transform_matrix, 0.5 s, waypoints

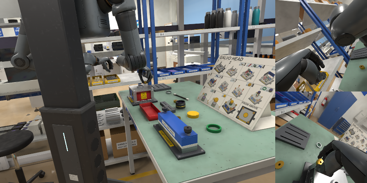R 461 -198 110, 0 1 -100, 25 -97 -1, 18, tips 17 29 124, 25 63 124, 6 64 124, -14 43 56. L 437 56 207, 56 -12 -82, -81 14 -57, 12, tips 16 -32 123, 25 -61 124, 6 -61 125, -13 -40 67. Base. Camera -687 -522 377, 91 31 -28, 30 -95 -8
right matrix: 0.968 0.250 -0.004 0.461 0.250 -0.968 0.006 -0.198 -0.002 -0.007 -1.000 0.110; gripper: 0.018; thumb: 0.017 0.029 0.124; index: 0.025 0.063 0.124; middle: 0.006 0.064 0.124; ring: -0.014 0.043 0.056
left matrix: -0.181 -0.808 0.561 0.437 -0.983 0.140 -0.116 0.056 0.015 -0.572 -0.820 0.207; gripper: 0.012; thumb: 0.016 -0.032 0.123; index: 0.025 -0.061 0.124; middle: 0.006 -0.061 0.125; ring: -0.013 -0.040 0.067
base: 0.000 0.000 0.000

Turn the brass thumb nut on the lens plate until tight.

right matrix: 0.850 0.527 -0.005 0.462 0.527 -0.850 0.002 -0.198 -0.003 -0.005 -1.000 0.110; gripper: 0.023; thumb: 0.017 0.026 0.124; index: 0.025 0.066 0.124; middle: 0.006 0.067 0.124; ring: -0.013 0.042 0.056
left matrix: -0.181 -0.808 0.561 0.436 -0.983 0.140 -0.116 0.056 0.015 -0.572 -0.820 0.207; gripper: 0.013; middle: 0.006 -0.061 0.124
